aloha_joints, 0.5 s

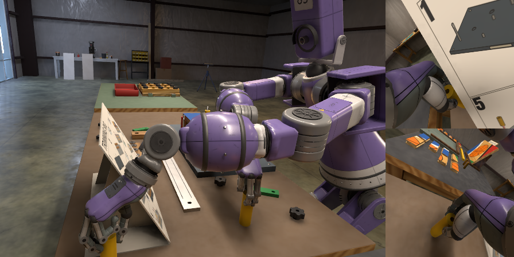R joints 110 -13 -93 80 80 -50 4, 366 296 84, 0 -1 -100, 0 100 -1, 23, tips 15 29 124, 23 67 125, 6 66 125, -10 41 58. L joints 106 47 -77 46 61 -55 35, 685 479 85, 0 0 -100, -86 -51 0, 23, tips 15 -28 124, 24 -67 125, 6 -66 125, -10 -41 58. Torso joints 402. Base. Camera 551 912 450, -4 -96 -28, -100 2 6
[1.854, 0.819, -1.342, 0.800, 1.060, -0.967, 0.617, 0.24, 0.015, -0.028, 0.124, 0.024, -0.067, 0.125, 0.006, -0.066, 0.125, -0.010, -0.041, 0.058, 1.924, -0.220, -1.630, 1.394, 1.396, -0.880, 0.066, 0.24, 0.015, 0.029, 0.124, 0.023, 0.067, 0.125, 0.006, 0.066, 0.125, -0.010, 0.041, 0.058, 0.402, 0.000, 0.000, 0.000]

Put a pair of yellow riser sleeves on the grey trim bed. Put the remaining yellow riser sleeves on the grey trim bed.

[2.063, 0.852, -1.327, 0.884, 1.102, -1.184, 0.527, 0.09, 0.016, -0.043, 0.120, 0.023, -0.059, 0.123, 0.006, -0.059, 0.123, -0.010, -0.042, 0.057, 2.039, 0.011, -1.592, 1.648, 1.242, -0.967, 0.493, 0.08, 0.016, 0.045, 0.119, 0.023, 0.059, 0.123, 0.006, 0.060, 0.123, -0.010, 0.042, 0.057, 0.402, 0.000, 0.000, 0.000]
